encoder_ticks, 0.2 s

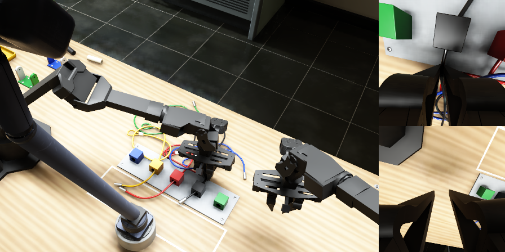R joints 57 -26 136 0 70 39, 172 -296 119, 0 1 -100, -30 95 1, 23. L joints 72 48 53 2 71 75, 230 -89 20, 1 -14 -99, -6 99 -14, 2. Camera -313 -285 893, 59 28 -75, 47 -88 3
2697,1756,3590,2050,2842,2495,23,2872,2598,2656,2072,2852,2905,2

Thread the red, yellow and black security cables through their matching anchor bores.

2697,1755,3590,2050,2842,2495,23,2881,2588,2673,2071,2846,2906,0
